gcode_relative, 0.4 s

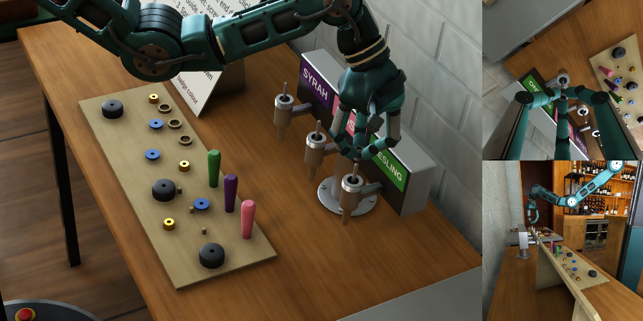R 634 141 237, 0 0 -100, -96 29 0, 9, tips 0 -12 151, 12 7 151, -11 6 152. Base. Camera 709 -799 1010, -20 72 -66, 95 30 4

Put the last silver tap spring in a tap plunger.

G91 G1 X0.7 Y-0.1 Z-24.9 A0.0 B0.0 C0.0 S0.0
